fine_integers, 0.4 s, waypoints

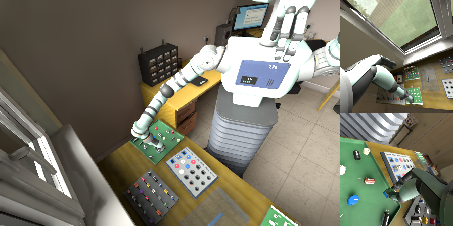R 322 -438 58, 0 -1 -100, 10 99 -1, 3, tips 13 26 105, 14 45 106, 6 37 55. L 399 -80 740, 0 0 -100, -100 0 0, 81, tips 13 10 103, 18 -89 104, 3 -90 105. Base. Camera 777 -187 875, -67 -25 -70, -30 95 -5
32210,-43827,5795,1582,31372,-108,267,1263,2566,10472,1438,4502,10608,572,3683,5486,39894,-7955,73986,22219,-22185,-52,8060,1276,1033,10331,1780,-8902,10426,344,-8951,10525,0,0,0

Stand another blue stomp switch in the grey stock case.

34650,-36161,6078,4586,31042,43,0,1375,3567,10170,1554,3570,10301,572,3784,5304,39903,-7873,73984,22216,-22184,-28,8060,1276,1033,10331,1780,-8902,10426,344,-8951,10525,-7,8,0
